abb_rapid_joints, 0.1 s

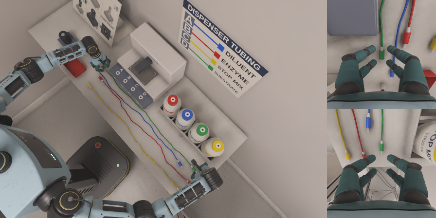R joints 42 56 -29 53 63 -90 -10, 487 -553 112, 1 6 -100, 99 -10 0, 23, tips 19 -20 131, 19 20 131, -19 20 131, -19 -20 131. L joints 54 30 -57 52 62 -80 10, 575 282 40, -1 -6 -100, -100 9 0, 23, tips 19 20 131, 19 -20 131, -19 -19 131, -19 20 131. Torso joints 769. Base. Camera 393 -377 1197, 19 17 -97, 67 -74 1
T_ROB_R: MoveAbsJ [42.2,56.3,-29.1,53.3,63.4,-89.5,-10.4], vmax, fine, tool0;
T_ROB_R: g_MoveTo 23.3;
T_ROB_R: Set_thumb [18.6,-19.8,131.2];
T_ROB_R: Set_index [18.6,19.8,130.6];
T_ROB_R: Set_middle [-18.6,19.8,130.6];
T_ROB_R: Set_ring [-18.6,-19.7,130.9];
T_ROB_L: MoveAbsJ [54.2,30.1,-57.1,52.2,61.7,-80.3,9.7], vmax, fine, tool0;
T_ROB_L: g_MoveTo 23.4;
T_ROB_L: Set_thumb [18.8,19.6,131.4];
T_ROB_L: Set_index [18.6,-20.1,131.1];
T_ROB_L: Set_middle [-18.6,-19.4,131.1];
T_ROB_L: Set_ring [-18.6,19.8,131.0];
Set_torso [768.8];
Set_base [0.0,0.0,0.0];

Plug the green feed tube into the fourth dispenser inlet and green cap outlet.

T_ROB_R: MoveAbsJ [41.6,56.2,-29.1,54.0,63.4,-89.2,-9.7], vmax, fine, tool0;
T_ROB_R: Set_thumb [18.6,-19.9,131.2];
T_ROB_R: Set_index [18.6,20.1,130.7];
T_ROB_R: Set_middle [-18.6,20.0,130.7];
T_ROB_R: Set_ring [-18.6,-20.1,130.7];
T_ROB_L: MoveAbsJ [54.1,30.0,-57.2,52.3,61.7,-80.3,9.8], vmax, fine, tool0;
T_ROB_L: g_MoveTo 23.2;
T_ROB_L: Set_thumb [18.7,19.5,131.5];
T_ROB_L: Set_index [18.6,-19.7,131.0];
T_ROB_L: Set_middle [-18.6,-19.4,131.3];
T_ROB_L: Set_ring [-18.6,19.6,131.2];
Set_base [0.0,-0.1,0.0];
